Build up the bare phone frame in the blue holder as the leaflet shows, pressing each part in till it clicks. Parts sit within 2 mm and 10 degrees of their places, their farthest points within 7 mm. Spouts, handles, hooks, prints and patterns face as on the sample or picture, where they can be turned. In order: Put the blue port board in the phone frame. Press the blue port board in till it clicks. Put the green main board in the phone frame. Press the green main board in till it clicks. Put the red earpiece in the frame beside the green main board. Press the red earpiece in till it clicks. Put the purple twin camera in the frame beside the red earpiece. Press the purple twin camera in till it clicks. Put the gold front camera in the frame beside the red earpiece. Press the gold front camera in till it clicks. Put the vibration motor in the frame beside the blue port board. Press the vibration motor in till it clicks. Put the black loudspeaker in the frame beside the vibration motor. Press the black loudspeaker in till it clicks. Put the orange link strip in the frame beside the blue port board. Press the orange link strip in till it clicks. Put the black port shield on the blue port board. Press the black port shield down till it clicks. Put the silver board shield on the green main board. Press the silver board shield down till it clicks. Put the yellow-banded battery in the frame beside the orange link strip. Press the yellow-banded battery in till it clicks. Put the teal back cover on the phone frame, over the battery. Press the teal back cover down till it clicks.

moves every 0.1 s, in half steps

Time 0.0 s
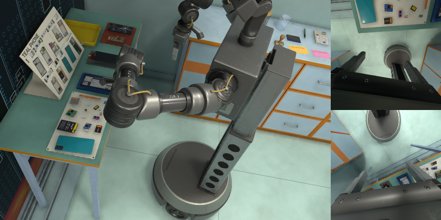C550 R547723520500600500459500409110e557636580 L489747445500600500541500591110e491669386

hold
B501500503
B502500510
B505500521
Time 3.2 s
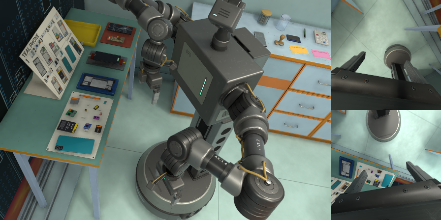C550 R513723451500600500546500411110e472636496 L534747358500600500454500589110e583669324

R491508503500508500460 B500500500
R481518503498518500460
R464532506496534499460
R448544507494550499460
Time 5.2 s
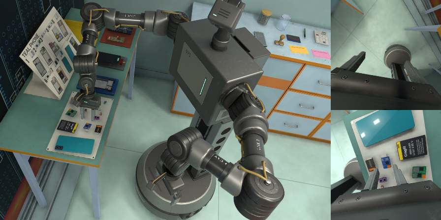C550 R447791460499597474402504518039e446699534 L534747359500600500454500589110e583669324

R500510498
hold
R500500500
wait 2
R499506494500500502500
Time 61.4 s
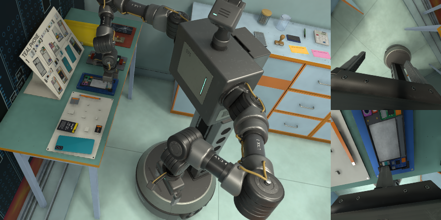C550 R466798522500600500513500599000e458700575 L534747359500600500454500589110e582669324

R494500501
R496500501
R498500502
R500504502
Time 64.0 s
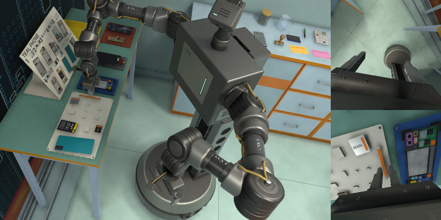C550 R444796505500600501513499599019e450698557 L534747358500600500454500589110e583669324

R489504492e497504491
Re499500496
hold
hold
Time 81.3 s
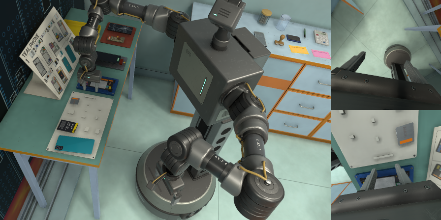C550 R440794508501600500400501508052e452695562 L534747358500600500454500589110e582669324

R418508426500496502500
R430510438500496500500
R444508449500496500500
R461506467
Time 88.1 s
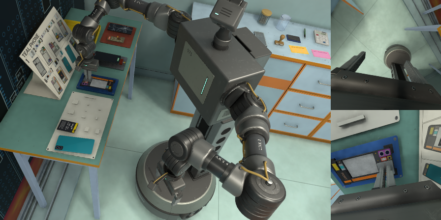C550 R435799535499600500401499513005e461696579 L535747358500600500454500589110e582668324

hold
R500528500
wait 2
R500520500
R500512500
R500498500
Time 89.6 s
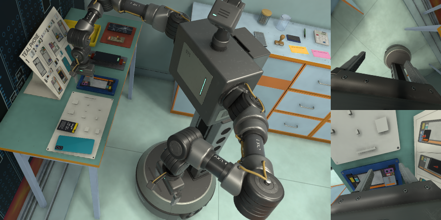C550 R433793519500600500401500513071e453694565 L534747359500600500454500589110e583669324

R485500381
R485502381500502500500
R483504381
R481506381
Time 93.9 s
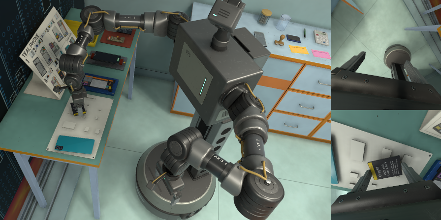C550 R433795480499600500470500595084e447702534 L534747359500600500454500589110e583669324

R529500574500592498500e507492572
R527500574500592498500e511496573
R529500576500592500500
R529498576500592500500
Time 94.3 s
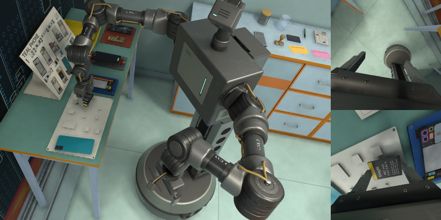C550 R439795496500600500536500593084e449701551 L534747359500600500454500589110e583669324

R529500576500592500500
R527502574500592498500
R527504574500592498500
R527506574500590500500e532500569
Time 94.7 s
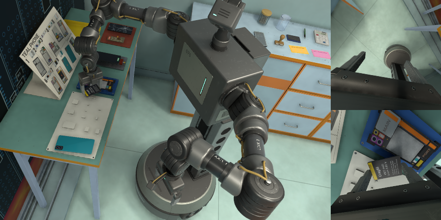C550 R445795512500600500586500551084e455703567 L534747359500600500454500589110e583669324

R526506570500584500500
R523508563500574498500
R518508548500558498500
R512506533502544500500
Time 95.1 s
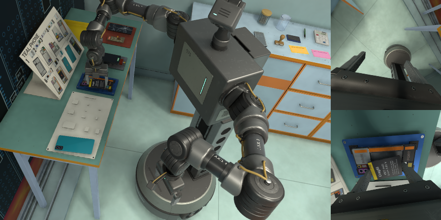C550 R449797525500600500600500499084e461703579 L534747359500600500454500589110e583669324

R507504518502524500500
R503502509500510500500
hold
hold
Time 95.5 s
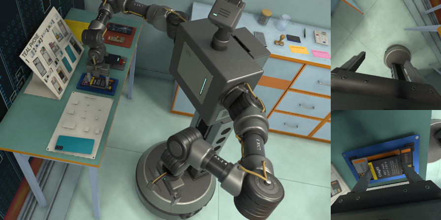C550 R450797528500600500599500488084e462704581 L534747359500600500454500589110e583669324

R500500500500500500500
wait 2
R502502498
R502506498
R500506498
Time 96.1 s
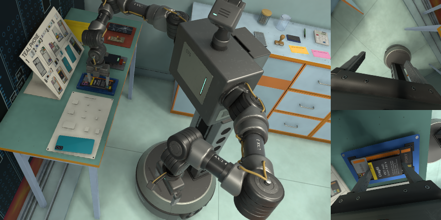C550 R450798528500600500599500488084e462704581 L534747359500600500454500589110e583669324

R500504500500500500510
R500502500500502500506
hold
R500500500500500500500
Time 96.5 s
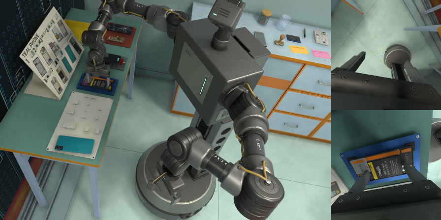C550 R450799527500600500599500487094e462704581 L534747359500600500454500589110e582669324

hold
hold
hold
R500498500
R500496500500500500463
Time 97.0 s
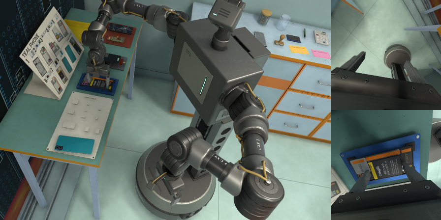C550 R450798527500600500599500487090e462704581 L534747359500600500454500589110e582669324

R500496500
hold
hold
hold
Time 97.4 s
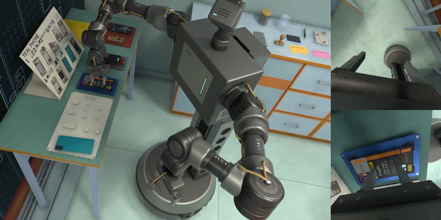C550 R450798527500600500599500487053e462704581 L534747359500600500454500589110e583669324

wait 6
R502504500
R502508502
R500516502
R500522500
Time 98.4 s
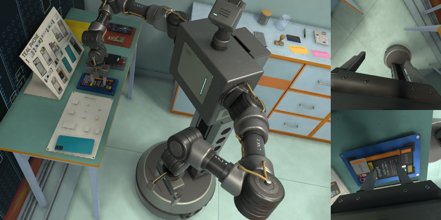C550 R450799528500600500599500487053e462705581 L534747359500600500454500589110e582669324

R500528500
R500530502
R500530502
hold
hold
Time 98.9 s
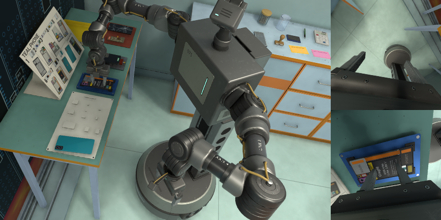C550 R450799527500600500599500487053e462705581 L535747358500600500454500589110e582669324

R500522502
R500514502
R500500502
R498484500500500500537
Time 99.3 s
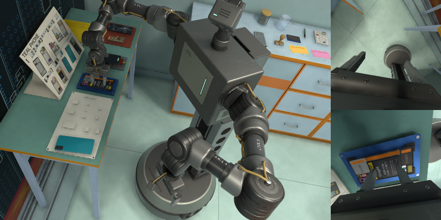C550 R450799528500600500599500487053e462705581 L534747359500600500454500589110e583669324

R498470489500494500500
R498466475500488500500
R496476455500478500500e473480460
R490488431500468500500e459478434
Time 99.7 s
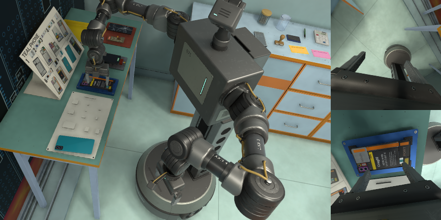C550 R450793521500600500600500499090e460702577 L535747359500600500454500589110e583669324

R484496408500456500500e452486408
R483500389500448500500
R483500379500444500500e455494378
R484500377500440500500e462484373
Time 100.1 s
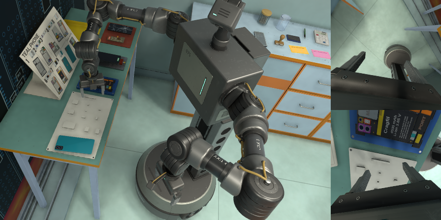C550 R447793501500600500595500531090e450700556 L534747359500600500454500589110e582669324

R482498375500440500500e471482369
R482500375500440500500e482490373
R482502375498440502500e492494377
R484504377498440502500e500496376
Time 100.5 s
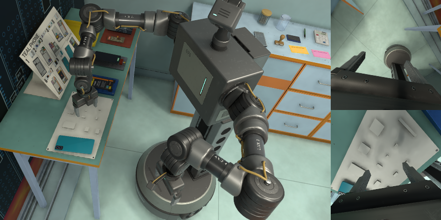C550 R443793471500600500569500573090e446697529 L534747358500600500454500589110e583669324

R484504377500442500500e511502374
R482506375500440500500e520506369
R483508379500442502500e529502373
R484510385500444502500
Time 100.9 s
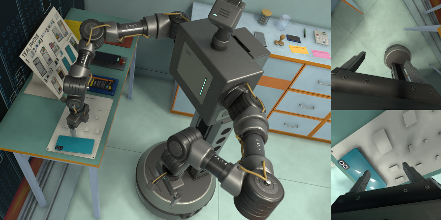C550 R440795445500600501532499595090e450698502 L534747358500600500454500589110e582669324

R486508400498452502500
R488508421498462500500
R492508446500472500500
R494506466500484502500
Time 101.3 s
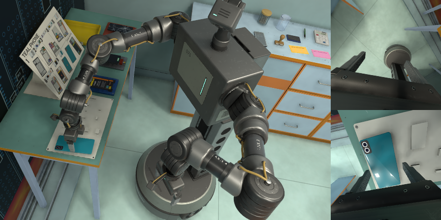C550 R438796430500600501507499600090e459700481 L534747358500600500454500589110e583669324

R496502487500494502500
R498500498
hold
hold
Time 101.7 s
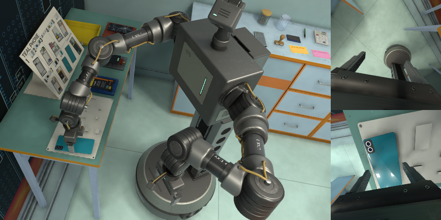C550 R437796429500600500505500600090e461700479 L534747359500600500454500589110e583669324

R500506502
R500514502
R500520502
R500518502
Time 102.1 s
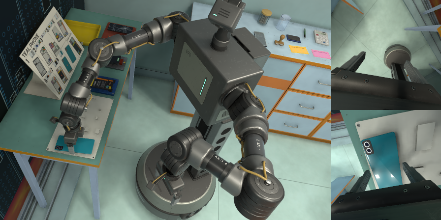C550 R437799429500600500506500600090e461702479 L534747359500600500454500589110e583669324

R500512502
R500508500
hold
hold
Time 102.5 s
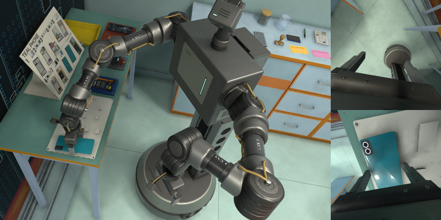C550 R437801429500600500506500600090e462703479 L534747358500600500454500589110e583669324

hold
R500498502500500500484
hold
hold
R500500500
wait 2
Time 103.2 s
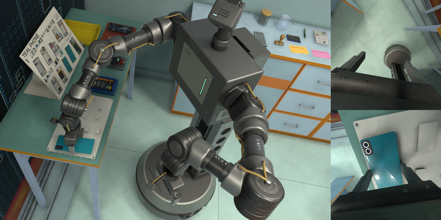C550 R437801429500600500506500600080e461703479 L534747359500600500454500589110e583669324

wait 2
R500496502
R501490504
R503482517
R504478535
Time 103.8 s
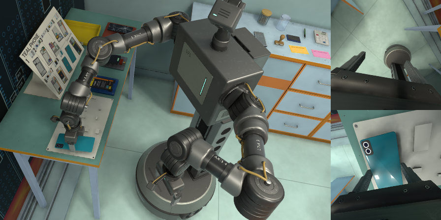C550 R438798432500600500506500600080e460701481 L534747358500600500454500589110e583669324

R507478560498502500500
R511480585
R515486608500502498500
R516492623500502498500
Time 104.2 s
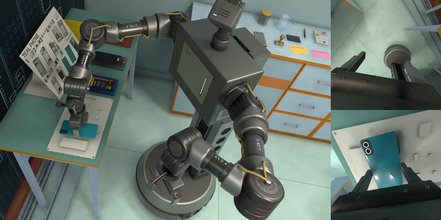C550 R440795450499600500507500600080e451697500 L534747359500600500454500589110e583669324

R517498631500504498500
R517500633
R518500633
R518500633502502498500
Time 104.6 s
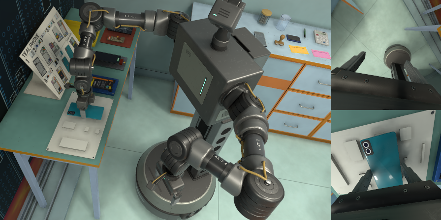C550 R442794475500600500509501600080e446695528 L534747359500600500454500589110e583669324

R519502631
R517502631500504500500e518492625
R517504631e527492623
R517506631500502500500
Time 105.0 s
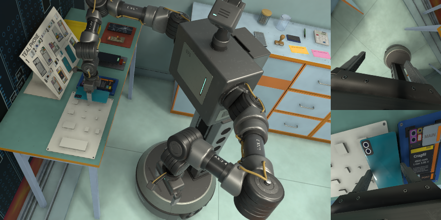C550 R446795506500600500511500599080e449694554 L534747359500600500454500589110e583669324

R517508621500502498500
R513508606
R511508585502502500500
R509506561
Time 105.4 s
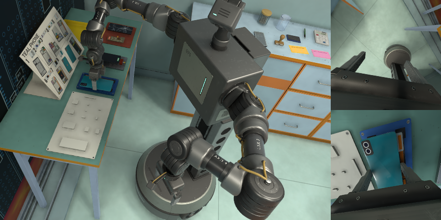C550 R449797527500600500512500599080e458695576 L534747359500600500454500589110e583669324

R504504533
R501502514
R499502504
hold
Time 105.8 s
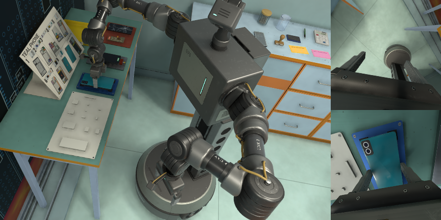C550 R449797530500600500512500599080e460695580 L534747359500600500454500589110e583669324

hold
hold
R500502498500502500500
R502506498
R502506498
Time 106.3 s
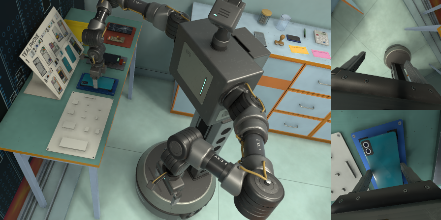C550 R449798530500600500513500599080e460695579 L534747359500600500454500589110e583669324

R500506500500500500510
R498502500500500500507
R500500500
hold
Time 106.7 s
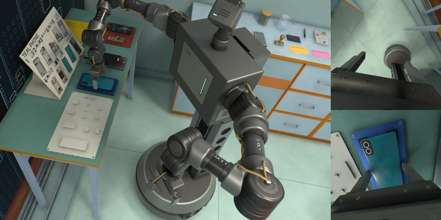C550 R449799530500600500513500599087e460696579 L534747359500600500454500589110e583669324

hold
R500496500
R500494500
R500492500
R500494500
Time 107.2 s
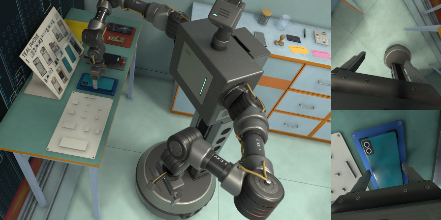C550 R449798530500600500513500599087e460695579 L534747359500600500454500589110e583669324

R500496500
hold
hold
R500500500500500500461
hold
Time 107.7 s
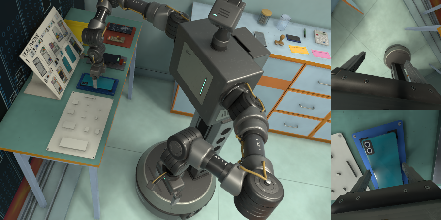C550 R449797530500600500513500599087e460695579 L534747359500600500454500589110e583669324

hold
hold
hold
hold
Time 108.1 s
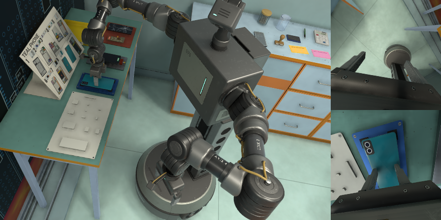C550 R449797529500600500513500599048e460695579 L534747359500600500454500589110e583669324

hold
hold
R502500500
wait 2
R500504500
R500508500
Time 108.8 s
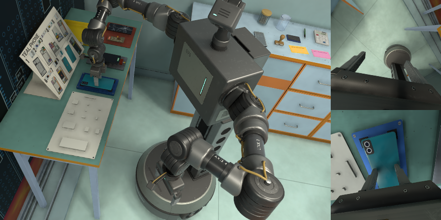C550 R449798530500600500513500599048e460695579 L534747359500600500454500589110e583669324

R500516500
R500520502
R500526502
R500528502
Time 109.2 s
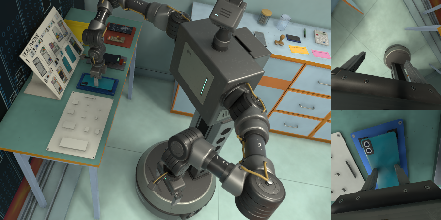C550 R449798530499600500513500599048e460696579 L535747358500600500454500589110e582669324

R500530502
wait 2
R500522502
R500512502e497498495
R500496502
